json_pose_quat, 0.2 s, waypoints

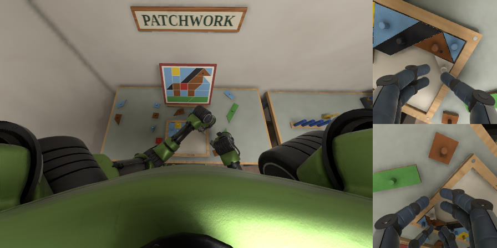R 269 -196 883, 14 17 -97, -64 77 5, 16, tips 0 -17 145, 12 16 147, -12 15 146. L 361 -127 869, -7 15 -99, 23 -96 -17, 16, tips 0 17 146, 12 -16 146, -12 -15 147. Base. Head -2 69. Camera 86 -4 1674, 36 -1 -93, -4 -100 0
{"right": {"position": [0.269, -0.196, 0.883], "rotation": [0.096, -0.334, 0.936, 0.059], "gripper": 0.016, "thumb": [0.000, -0.017, 0.145], "index": [0.012, 0.016, 0.147], "middle": [-0.012, 0.015, 0.146]}, "left": {"position": [0.361, -0.127, 0.869], "rotation": [0.080, -0.990, -0.117, 0.026], "gripper": 0.016, "thumb": [0.000, 0.017, 0.146], "index": [0.012, -0.016, 0.146], "middle": [-0.012, -0.015, 0.147]}, "base": [0.000, 0.000, 0.000], "head": [-0.037, 1.199]}

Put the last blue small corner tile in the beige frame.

{"right": {"position": [0.274, -0.147, 0.881], "rotation": [0.099, -0.326, 0.936, 0.091], "index": [0.012, 0.017, 0.147]}, "left": {"position": [0.355, -0.067, 0.873], "rotation": [0.111, -0.985, -0.114, 0.059], "gripper": 0.015, "thumb": [0.000, 0.017, 0.145], "index": [0.012, -0.016, 0.147], "middle": [-0.012, -0.015, 0.146]}}
